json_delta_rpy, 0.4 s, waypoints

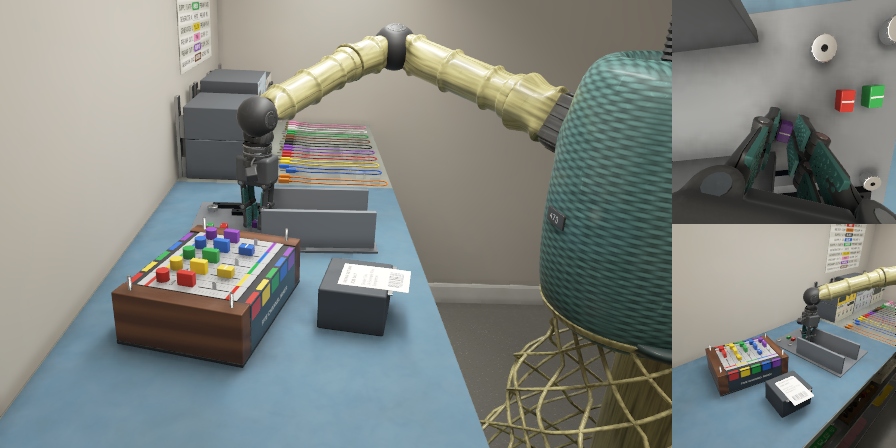R 742 -307 27, 1 0 -100, 90 -43 1, 21. Base. Camera 708 902 511, -11 -92 -38, -99 10 4

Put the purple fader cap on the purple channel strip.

{"arm": {"position": {"x": 0.2, "y": -0.5, "z": -0.3}, "grip": 0.00}}
